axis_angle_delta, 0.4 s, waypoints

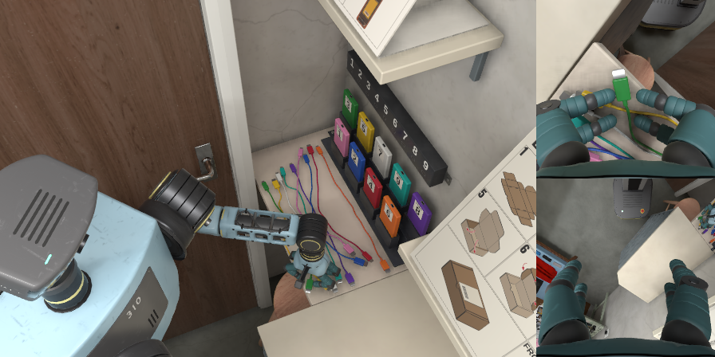R 331 -82 565, 0 0 -100, 0 100 0, 112, tips 19 -66 131, 19 66 131, -19 66 131, -19 -66 131. L 233 424 -8, 1 -2 -100, -100 -8 0, 22, tips 19 19 109, 19 -19 109, -19 -19 108, -19 18 108. Base. Camera 502 -124 1240, -34 50 -80, 87 49 -6

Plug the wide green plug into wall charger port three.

right position: 0.0 0.1 0.0
left position: -0.2 -0.1 -0.4; rotation: -0.51 0.30 -0.80 0.3; gripper: 1.2; thumb: 0.0 -0.4 0.1; index: 0.0 0.5 0.1; middle: 0.0 0.4 0.1; ring: 0.0 -0.4 0.1
base: 0.0 0.0 0.0
